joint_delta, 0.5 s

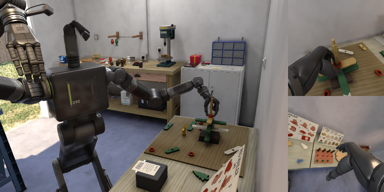R joints 123 45 -66 86 -95 111 -141, 439 -261 603, 0 0 -100, 100 0 0, 96, tips 15 -12 123, 21 106 124, 4 106 125, -13 107 122, -28 104 102. L joints 0 50 52 72 67 -82 -6, 345 672 170, 25 -43 -87, -86 -50 0, 14, tips 15 -26 124, 15 -66 125, 6 -45 63, -10 -43 56, -22 -42 51. Torso joints 356. Base. Camera 1117 -381 739, -77 55 -33, 60 80 -4

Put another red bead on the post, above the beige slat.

R500499500500500500501500 L500498500497499503496504t500503500i500497500m500500500r500500500l500500500 B500500500
